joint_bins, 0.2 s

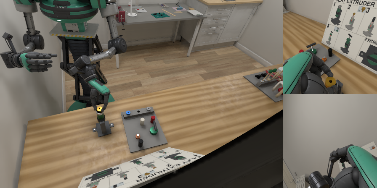R joints 10 5 -12 101 99 -56 -8, 433 48 353, -27 96 -6, 86 27 43, 96, tips 15 -12 123, 21 106 124, 4 106 125, -13 107 122, -28 104 102. L joints 19 17 -23 97 -21 -86 110, 564 251 171, 55 -9 -83, -19 -98 -1, 9, tips 14 -30 124, 16 -63 125, 7 -45 63, -10 -43 56, -22 -42 51. Torso joints 387. Camera 995 408 737, -69 5 -73, 1 100 7

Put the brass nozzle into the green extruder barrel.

128 128 128 128 128 128 128 255 128 128 128 128 128 128 128 128 128 128 128 128 128 128 128 120 130 128 133 121 139 139 0 128 129 129 128 126 129 128 128 128 128 128 128 129 129 129 128
